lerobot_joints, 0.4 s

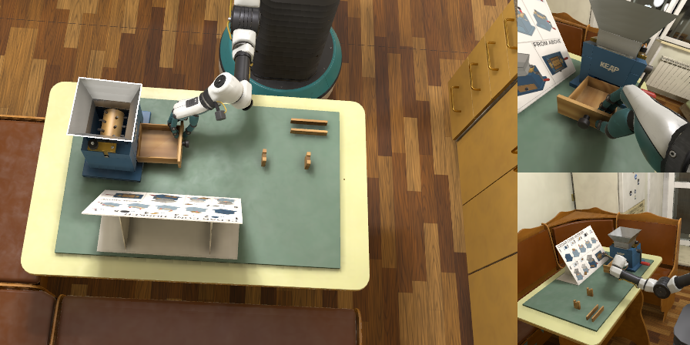R joints 59 1 54 -48 -79 94, 714 -368 73, 40 -18 -90, 1 -98 20, 8, tips 15 35 125, 23 58 126, 6 57 126, -10 43 56, -22 41 51. Torso joints 200. Base. Camera 1472 -229 1817, -35 6 -94, -4 100 8
{"j1.pos": 59.1, "j2.pos": 0.9, "j3.pos": 54.0, "j4.pos": -47.6, "j5.pos": -78.7, "j6.pos": 94.1, "grip.pos": 8, "thumb_x.pos": 15.1, "thumb_y.pos": 34.8, "thumb_z.pos": 124.8, "index_x.pos": 23.4, "index_y.pos": 58.5, "index_z.pos": 125.5, "middle_x.pos": 6.1, "middle_y.pos": 57.1, "middle_z.pos": 125.8, "ring_x.pos": -10.1, "ring_y.pos": 42.7, "ring_z.pos": 55.7, "little_x.pos": -21.9, "little_y.pos": 41.3, "little_z.pos": 51.0, "t1.pos": 200.0, "forward.pos": 0.0, "left.pos": 0.0, "turn_left.pos": 0.0}

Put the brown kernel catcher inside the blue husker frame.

{"j1.pos": 58.3, "j2.pos": 1.4, "j3.pos": 55.6, "j4.pos": -47.1, "j5.pos": -78.9, "j6.pos": 93.3, "grip.pos": 0, "thumb_x.pos": 14.6, "thumb_y.pos": 53.9, "thumb_z.pos": 117.8, "index_x.pos": 22.3, "index_y.pos": 48.2, "index_z.pos": 121.6, "middle_x.pos": 5.5, "middle_y.pos": 47.2, "middle_z.pos": 121.0, "ring_x.pos": -10.6, "ring_y.pos": 42.1, "ring_z.pos": 56.2, "little_x.pos": -21.0, "little_y.pos": 40.4, "little_z.pos": 51.6, "t1.pos": 200.0, "forward.pos": 0.0, "left.pos": 0.0, "turn_left.pos": 0.0}
